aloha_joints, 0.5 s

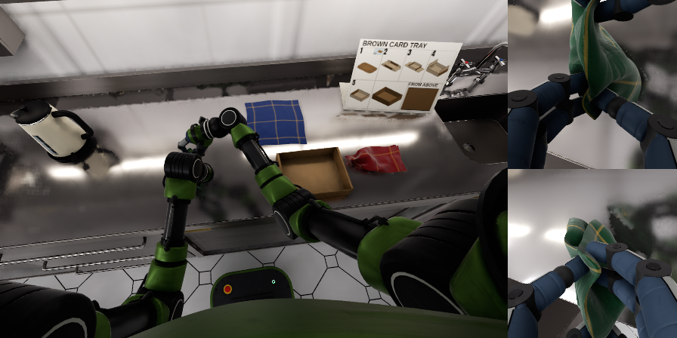R joints -22 26 72 66 -69 106, 591 158 127, 2 51 -86, -4 -86 -51, 0, tips 0 -10 144, 12 3 147, -12 2 146. L joints -16 -3 119 7 -94 90, 506 162 126, 45 44 -78, -5 -86 -51, 0, tips 0 7 143, 12 -8 145, -12 -5 146. Torso joints 760. Base. Camera 99 -9 847, 48 -7 -88, -15 -99 0
[-0.287, -0.060, 2.074, 0.120, -1.641, 1.578, 0.00, 0.000, 0.007, 0.143, 0.012, -0.008, 0.145, -0.012, -0.005, 0.146, -0.389, 0.446, 1.251, 1.149, -1.208, 1.850, 0.00, 0.000, -0.010, 0.144, 0.012, 0.003, 0.147, -0.012, 0.002, 0.146, 0.760, 0.000, 0.000, 0.000]

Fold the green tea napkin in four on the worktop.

[-0.288, -0.055, 2.088, 0.050, -1.682, 1.548, 0.00, 0.000, -0.018, 0.128, 0.012, 0.011, 0.135, -0.012, 0.018, 0.133, -0.397, 0.453, 1.227, 1.234, -1.176, 1.806, 0.00, 0.000, 0.018, 0.127, 0.012, -0.021, 0.132, -0.012, -0.019, 0.133, 0.760, 0.000, 0.000, 0.000]
